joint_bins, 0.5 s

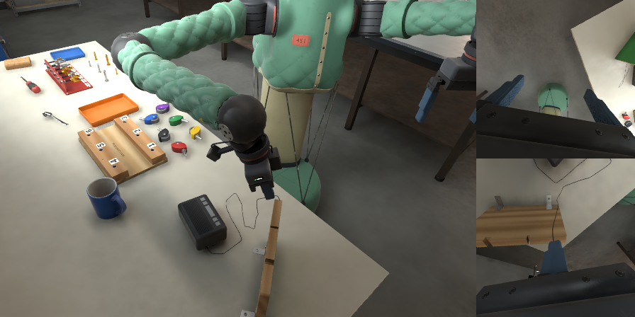R joints 91 44 -84 85 105 -84 -49, 895 -229 225, -1 33 -94, -100 0 1, 0. L joints 111 37 -93 92 107 -99 56, 813 148 384, 0 0 -100, 0 -100 0, 110. Torso joints 604. Camera 1373 -327 744, -75 4 -66, 2 100 4

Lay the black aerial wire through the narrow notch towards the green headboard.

127 118 128 104 126 143 150 0 128 128 128 128 128 128 128 255 129
